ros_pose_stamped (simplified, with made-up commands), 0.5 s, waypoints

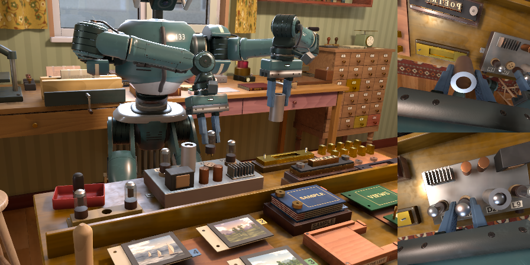R 472 71 825, 34 6 -94, 18 -98 0, 25. L 454 272 920, 0 0 -100, 17 -99 1, 39. Camera 1402 -241 1142, -92 27 -29, 27 96 4
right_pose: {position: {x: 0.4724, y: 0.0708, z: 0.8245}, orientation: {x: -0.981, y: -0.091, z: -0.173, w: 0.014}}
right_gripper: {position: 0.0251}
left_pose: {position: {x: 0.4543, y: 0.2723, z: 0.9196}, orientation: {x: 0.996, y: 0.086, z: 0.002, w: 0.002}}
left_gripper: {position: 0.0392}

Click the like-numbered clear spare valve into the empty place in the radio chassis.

right_pose: {position: {x: 0.4731, y: 0.0713, z: 0.7976}, orientation: {x: -0.982, y: -0.085, z: -0.168, w: 0.012}}
right_gripper: {position: 0.0168}
left_pose: {position: {x: 0.4543, y: 0.2722, z: 0.9197}, orientation: {x: 0.996, y: 0.087, z: 0.002, w: 0.006}}
left_gripper: {position: 0.0306}
